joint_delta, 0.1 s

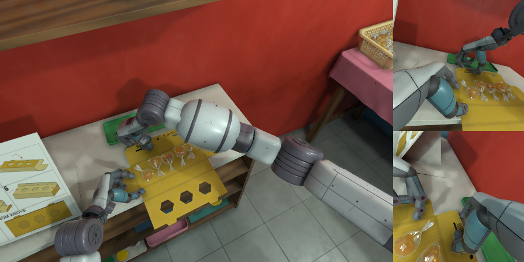R joints 104 2 -55 60 50 -74 6, 925 174 20, -7 -6 -100, 76 64 -9, 24, tips 24 28 133, 24 91 136, 8 54 93. L joints 59 43 -14 105 66 -59 42, 795 244 18, 7 -72 -69, -100 -9 0, 30, tips 26 -22 153, 24 -91 154, 9 -55 88. Torso joints 284. Base. Camera 396 222 782, 51 -29 -81, -51 -86 -1

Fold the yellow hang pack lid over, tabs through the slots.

R504501503514504487504497t500500500i501493497m500500500 L496496493496488501502497t495497500i498500500m500500500 B500500500
